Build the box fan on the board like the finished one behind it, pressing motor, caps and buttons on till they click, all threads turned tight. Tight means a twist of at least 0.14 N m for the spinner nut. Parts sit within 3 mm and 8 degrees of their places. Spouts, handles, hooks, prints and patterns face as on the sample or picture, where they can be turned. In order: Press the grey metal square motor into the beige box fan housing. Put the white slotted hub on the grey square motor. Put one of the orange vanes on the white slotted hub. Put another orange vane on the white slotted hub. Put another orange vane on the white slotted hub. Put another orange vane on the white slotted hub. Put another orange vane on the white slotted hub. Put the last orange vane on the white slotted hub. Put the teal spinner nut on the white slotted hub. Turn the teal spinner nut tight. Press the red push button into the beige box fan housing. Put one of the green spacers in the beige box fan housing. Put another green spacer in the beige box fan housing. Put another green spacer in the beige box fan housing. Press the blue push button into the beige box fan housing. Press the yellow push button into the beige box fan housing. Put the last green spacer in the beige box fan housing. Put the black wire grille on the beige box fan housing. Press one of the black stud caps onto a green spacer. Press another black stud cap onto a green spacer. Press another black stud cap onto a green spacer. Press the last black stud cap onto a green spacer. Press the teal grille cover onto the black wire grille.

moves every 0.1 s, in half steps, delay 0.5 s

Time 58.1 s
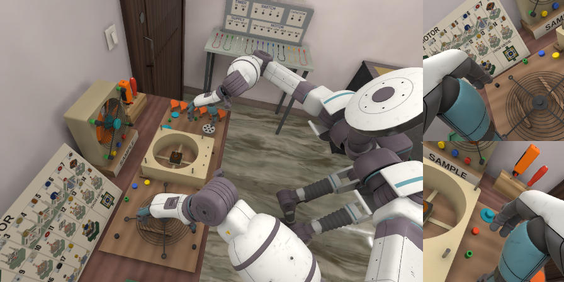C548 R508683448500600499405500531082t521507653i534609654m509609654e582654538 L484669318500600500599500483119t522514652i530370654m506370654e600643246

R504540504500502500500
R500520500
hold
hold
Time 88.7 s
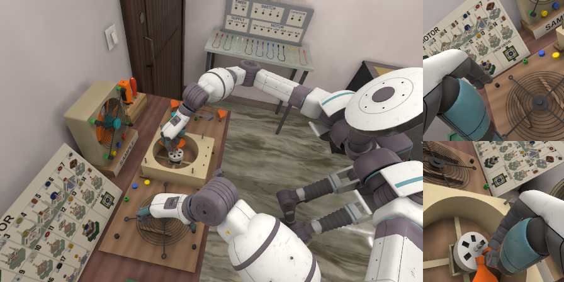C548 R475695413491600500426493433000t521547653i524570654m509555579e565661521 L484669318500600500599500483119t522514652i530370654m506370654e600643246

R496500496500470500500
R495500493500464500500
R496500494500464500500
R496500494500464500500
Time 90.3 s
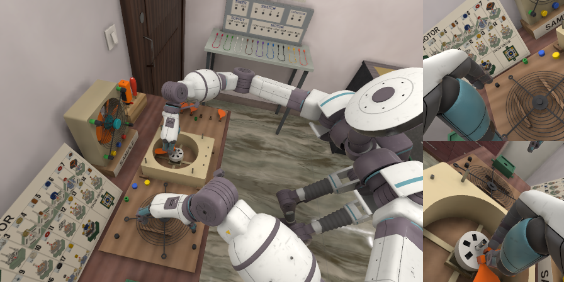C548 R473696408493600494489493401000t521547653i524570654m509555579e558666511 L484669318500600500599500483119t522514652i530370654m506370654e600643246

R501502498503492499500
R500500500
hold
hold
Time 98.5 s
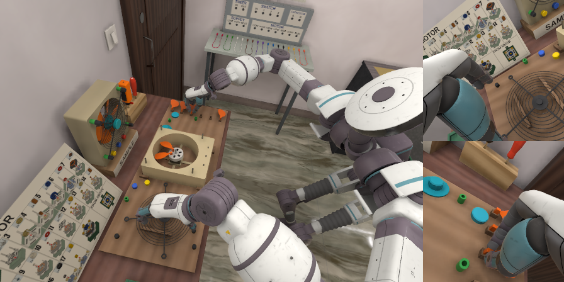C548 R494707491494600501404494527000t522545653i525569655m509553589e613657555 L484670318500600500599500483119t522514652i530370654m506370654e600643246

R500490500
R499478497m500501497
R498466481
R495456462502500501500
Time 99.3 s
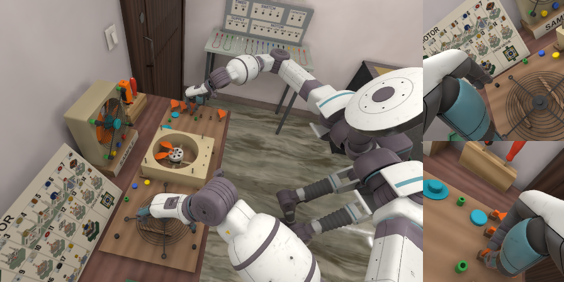C548 R493703491494600501404494527000t522545653i525568655m509554581e613657555 L484670318500600500599500483119t522514652i530370654m506370654e600643246

R483462400503502499500e411498445
R483464400503502499500e410496438
R481468399e414494435
R480470396503500499500e418492432
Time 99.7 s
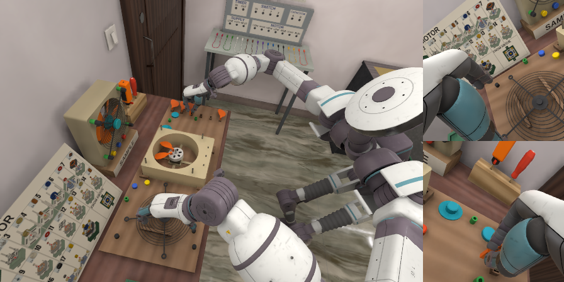C548 R491694476494600502404494527000t521545653i525568655m509555579e602657550 L484669318500600500599500483119t522514652i530370654m506370654e600643246

R482474397e417490421
R482480397503502499500e422490419
R481484394e427488417
R482496397503500499500
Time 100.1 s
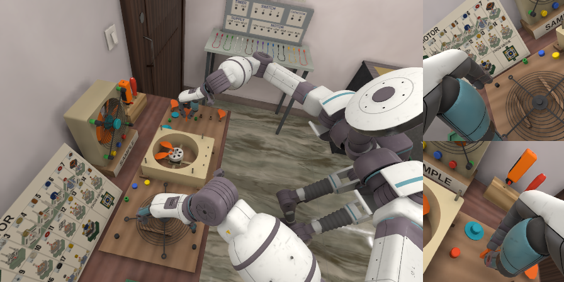C548 R487685454495600504404494528000t521545653i525568655m509555578e584657539 L484669318500600500599500483119t522514652i530370654m506370654e600642246

R486518412
R488536434502500501500
R493542465
R499536488
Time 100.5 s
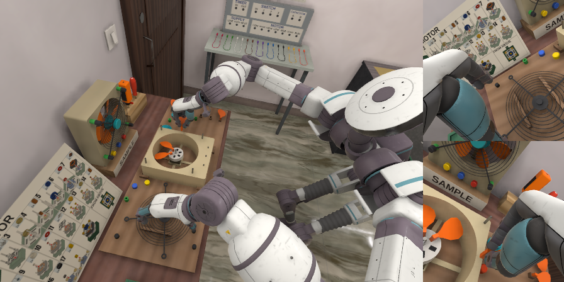C548 R483680432496600505404494529000t521545653i525568655m509555578e566655523 L484669318500600500599500483119t522514652i530370654m506370654e600642246

R500518500
R501506503
R500500500
hold
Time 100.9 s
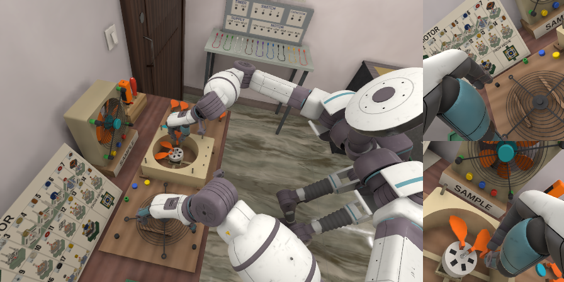C548 R480685415496600507404494529000t521545653i525568655m509555578e555656507 L484670317500600500599500483119t522514652i530370654m506370654e600642246

R500500500
hold
hold
R499500502
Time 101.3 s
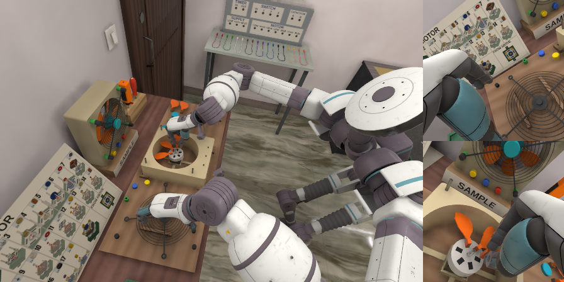C548 R480688415496600507404494529000t521545653i525568655m509555578e554658506 L484669318500600500599500483119t522514652i530370654m506370654e600642246

hold
hold
hold
R500502500500506500500
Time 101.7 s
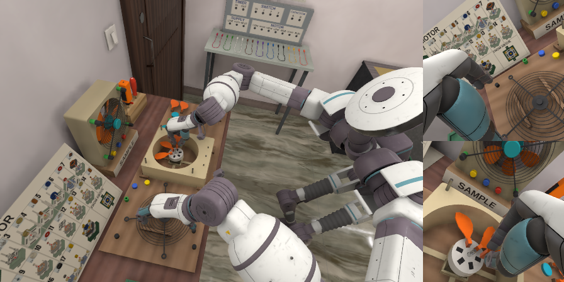C548 R480688415496600507404494529000t521545653i525568655m509555578e554658506 L484669318500600500599500483119t522514652i530370654m506370654e600642246

R503504499499518502500t502509498i501491497e490494484
R502508496501520503500
R502510496
R501514498
R500512500
R499512502
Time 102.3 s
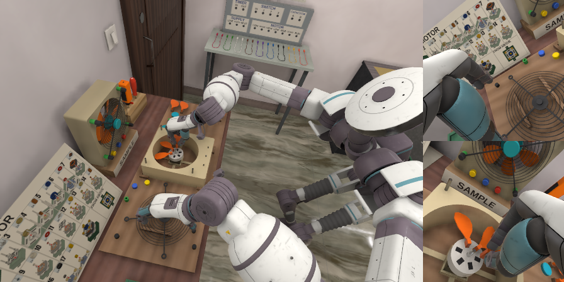C548 R480689415496600507405494530000t521545653i525568655m509555578e554658506 L484669318500600500599500483119t522514652i530370654m506370654e600642246

R500512500
R500512500
R500500500
hold
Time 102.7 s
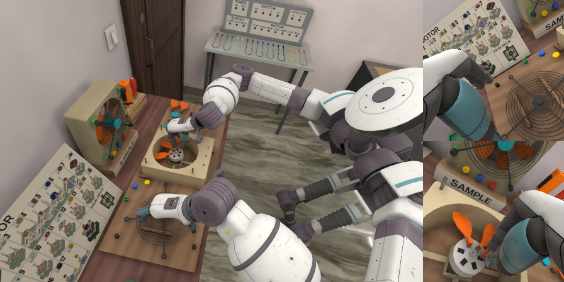C548 R480691414495600507408493539000t521545653i525568655m509555578e553658504 L484670317500600500599500483119t522514652i530370654m506370654e600643246

hold
hold
hold
hold
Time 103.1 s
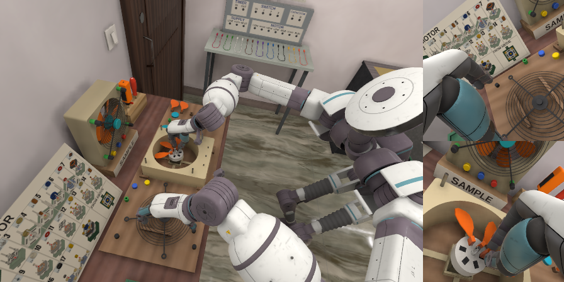C548 R480692415495600507408493539000t521545653i525568655m509555578e553660504 L484669318500600500599500483119t522514652i530370654m506370654e600643246

hold
hold
R498500499503494499500
R498502499504488500500
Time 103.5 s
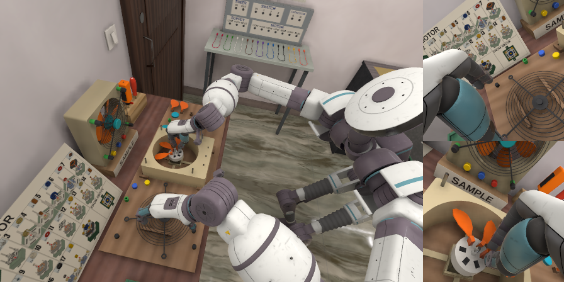C548 R480693415495600507408493539000t521545653i525568655m509555578e553660504 L484670317500600500599500483119t522514652i530370654m506370654e600643246

R498506499504490500500
R500510500
R500514500500500500500
R500514500
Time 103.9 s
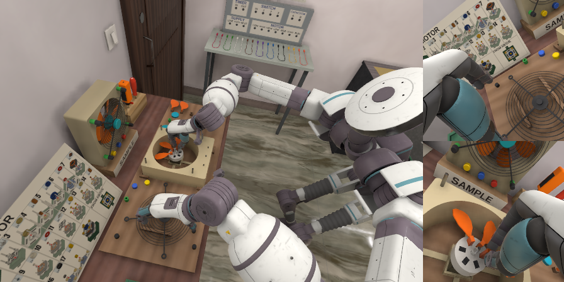C548 R480692415495600507408493539000t521545653i525568655m509555578e553659504 L484670317500600500599500483119t522514652i530370654m506370654e600643246

R500510500
hold
R500502500
hold
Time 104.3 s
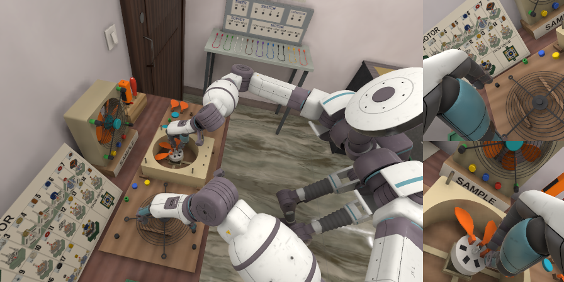C548 R480693415495599510406492533000t521545653i525568655m509555578e553660505 L484669318500600500599500483119t522514652i530370654m506370654e600643246

hold
hold
hold
hold
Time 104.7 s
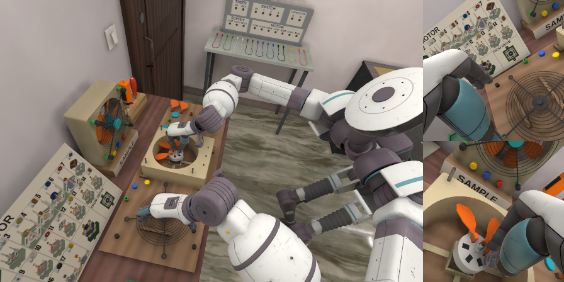C548 R480695415495599510406492533000t521545653i525568655m509555578e553661505 L484669318500600500599500483119t522514652i530370654m506370654e600643246

R500502500
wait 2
R496500500500486500500
R494500499500470500500
R493500501500464500500e519496529
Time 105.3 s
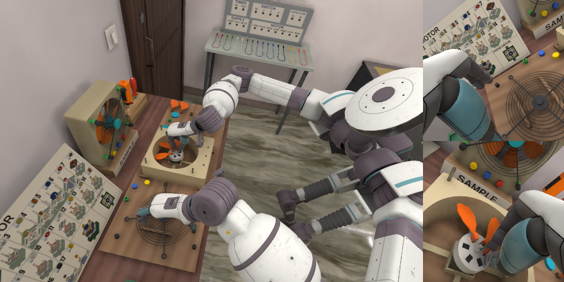C548 R480695414495599510406492533000t521545653i525568655m509555578e553661505 L484669317500600500599500483119t522514652i530370654m506370654e600643246

R493500501499466502500
R491500500497466501500
R491500500498464499500
R494500499500464500500
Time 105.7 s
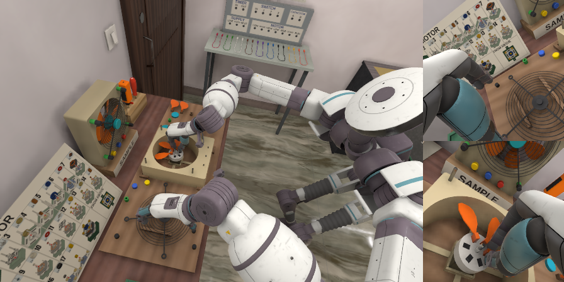C548 R480696414495599510405492529000t521545653i525568655m509555578e554661506 L484670317500600500599500483119t522514652i530370654m506370654e600643246

R494502499499464502500e522498529
R492502498497464501500
R492500498498466499500
R493500496498466499500
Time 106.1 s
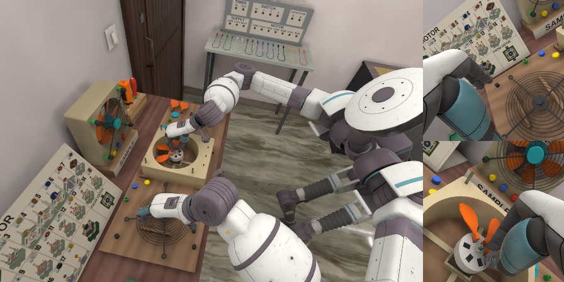C548 R478695414492599508400492504000t521545653i525568655m509555578e558661512 L484669318500600500599500483119t522514652i530370654m506370654e600643246

R493500496498464499500
R493502496498464499500t503509497
R495502497497466501500
R496500496499466502500e507498508
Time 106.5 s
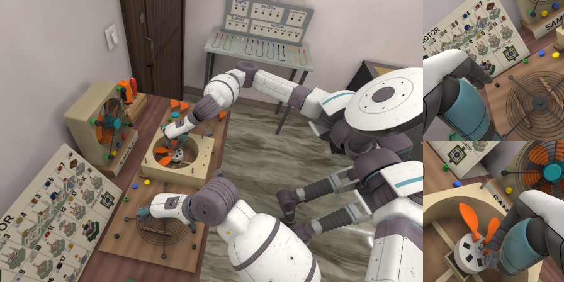C548 R477695414490599506403492477000t521545653i525568655m509555578e562661517 L484669318500600500599500483119t522514652i530370654m506370654e600643246

R496500496500468500500
R496500496498480499500
R498502499498492499500
R500502500
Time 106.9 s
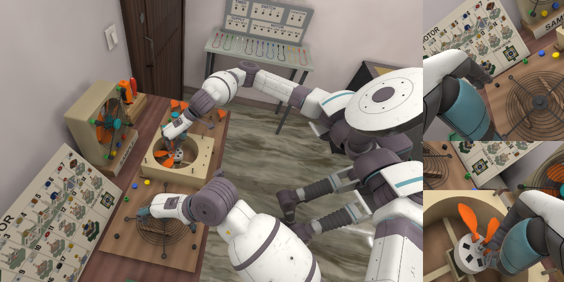C548 R475695413490599503412493453000t521545653i525568655m509555578e564662519 L484669318500600500599500483119t522514652i530370654m506370654e600643246

hold
hold
hold
Rt501505499i500496499
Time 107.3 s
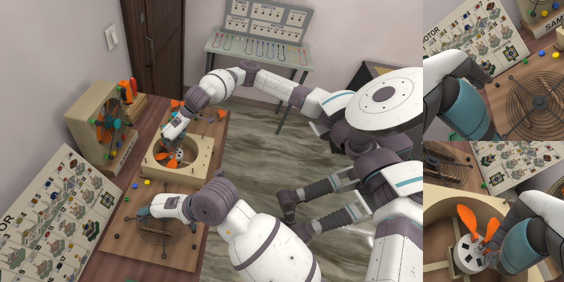C548 R474695412489599501424492435000t522545653i525568655m509555578e565662520 L484669317500600500599500483119t522514652i530370654m506370654e600642246

Rt501500500i500499500
Rt500499500i500501500
hold
Rt500499500i500501500
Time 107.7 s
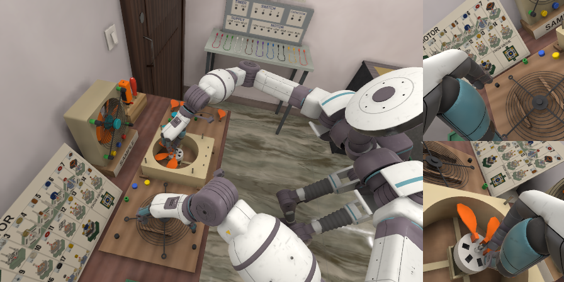C548 R474695412489599500425492435000t522545653i525568655m509555578e565662520 L484669318500600500599500483119t522514652i530370654m506370654e600642246

Rt501499500i500501500
Rt501495500i500505499m500500501
Rt501494500i499508499m500499507
Rt500494500i499506499m500499508
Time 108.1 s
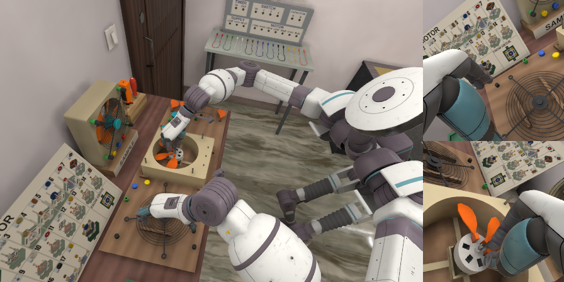C548 R474695412489599500425492435000t521543653i524569656m509555578e565662520 L484669317500600500599500483119t522514652i530370654m506370654e600642246

Rt500495500m500500505
Rm500498505
Ri500499500m500498505
R500500500i500499501
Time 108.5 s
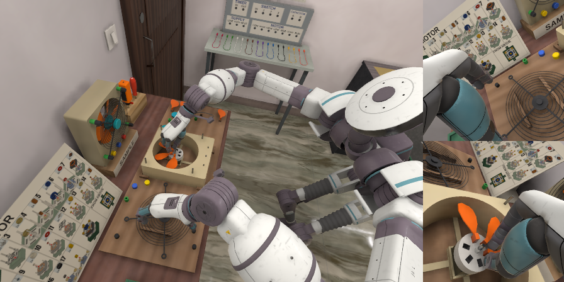C548 R474695412489599500425492435000t522542653i525571655m509555579e565662520 L484669318500600500599500483119t522514652i530370654m506370654e600642246

Rt499499501m500500503
Rt499500501m500501502
hold
Rt500501500m499501501
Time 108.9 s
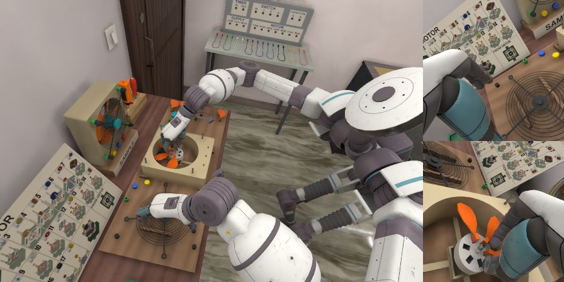C548 R474695412489599500425492435008t522537653i524576654m509554586e565662520 L484669317500600500599500483119t522514652i530370654m506370654e600642246

Rt500501500m499501501
R500488500t500502500
R500468500t500501500i500501500
R502454519500506500500t500499500i500503500
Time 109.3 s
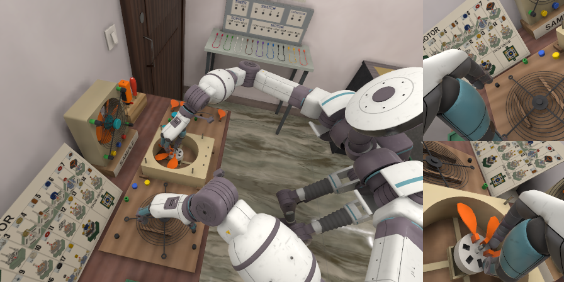C548 R474695412489599500425492435008t521536653i524575655m509553591e565662520 L484669318500600500599500483119t522514652i530370654m506370654e600642246

R504450551501516498500
R505458580498526499500t500500499e534476539
R506478599498530499500t500501500e547482550
R507496606499532497500e554492554
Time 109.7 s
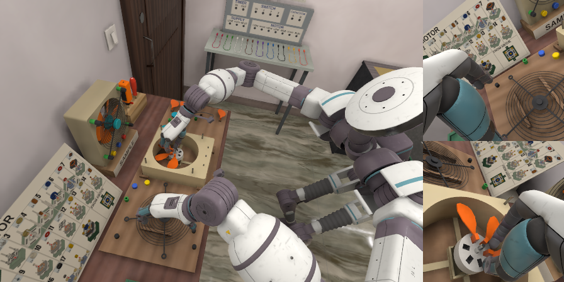C548 R474695412489599500425492435007t521537654i524575655m508554593e565662520 L484670318500600500599500483119t522514652i530370654m506370654e600642246

R506502604497534496500t500501500e554496549
R505506601496536498500e552498544
R505508601498536499500e551498541
R507512602499536497500e550496538
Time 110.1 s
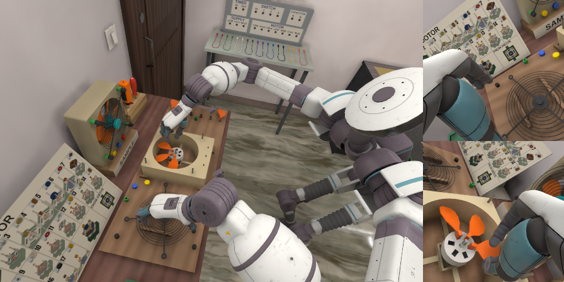C548 R475685421490599501418492443009t521536653i524578655m508554593e568658525 L484670317500600500599500483119t522514652i530370654m506370654e600643246

R505514601499536497500
R506516599498536499500
R506520599498536499500
R507524602498534499500
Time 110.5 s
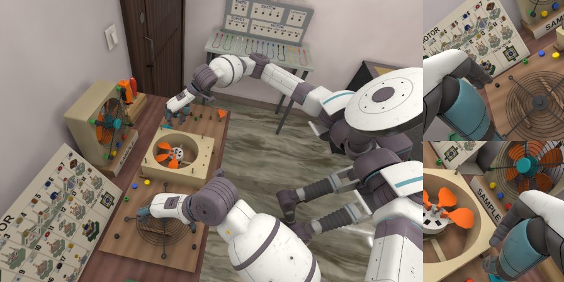C548 R476685444492600501406492466008t521538653i524578655m508554593e580657536 L484669318500600500599500483119t522514652i530370654m506370654e600643246

R505530601498534499500
R505536592500530500500
R505542576500524500500e532498516
R504542551500518500500e525498512
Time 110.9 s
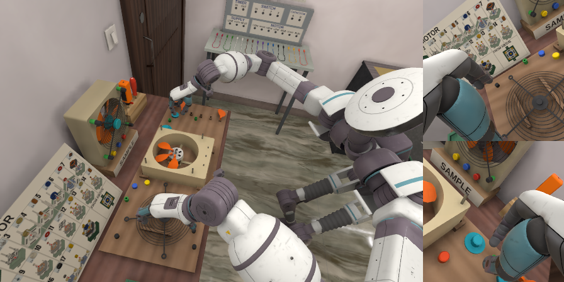C548 R478688465493600501401493492008t521538653i524578655m508554593e591656544 L484669317500600500599500483119t522514652i530370654m506370654e600643246

R502536523500510500500
R500526504
R498512499
hold
